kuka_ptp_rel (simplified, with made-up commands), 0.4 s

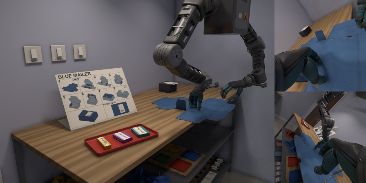R joints -29 45 -89 106 -104 -57 93, -38 -42 854, 40 19 -90, 60 68 42, 44, tips 15 17 124, 21 77 125, 4 76 125, -12 77 122. L joints 12 46 -101 117 -34 -53 72, 116 60 797, 0 0 -100, -72 69 0, 45, tips 14 -15 124, 20 -74 125, 4 -76 125, -12 -77 122. Torso joints 510. Base. Camera -396 1251 1194, 62 -75 -23, -77 -64 -2

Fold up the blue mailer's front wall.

R: PTP_REL {A1 2.53, A2 -11.09, A3 -1.53, A4 -19.81, A5 -7.29, A6 -5.91, A7 9.82}
R: GRIP(44.1)
L: PTP_REL {A1 0.05, A2 -0.08, A3 0.01, A4 0.02, A5 0.12, A6 -0.05, A7 -0.09}
L: GRIP(29.4)
L: SET_thumb({thumb_x 0.3, thumb_y -7.6, thumb_z -1.4})
L: SET_index({index_x 0.4, index_y 5.1, index_z -0.6})
L: SET_middle({middle_x 0.0, middle_y 2.5, middle_z -0.2})
